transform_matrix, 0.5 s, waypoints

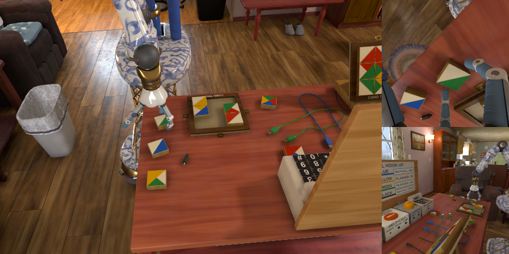R 442 53 804, -1 0 -100, -27 96 0, 126, tips 0 -112 126, 44 25 147, -44 25 147. Base. Camera 1139 129 1426, -72 4 -69, 10 99 -4
matrix: -0.964 -0.267 -0.007 0.442 -0.267 0.964 -0.002 0.053 0.008 0.000 -1.000 0.804; gripper: 0.126; thumb: 0.000 -0.112 0.126; index: 0.044 0.025 0.147; middle: -0.044 0.025 0.147
base: 0.000 0.000 0.000

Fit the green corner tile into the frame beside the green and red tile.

matrix: -0.964 -0.267 -0.005 0.442 -0.267 0.964 -0.002 0.053 0.006 -0.001 -1.000 0.803; gripper: 0.114; thumb: 0.000 -0.111 0.127; index: 0.036 0.021 0.148; middle: -0.036 0.021 0.148
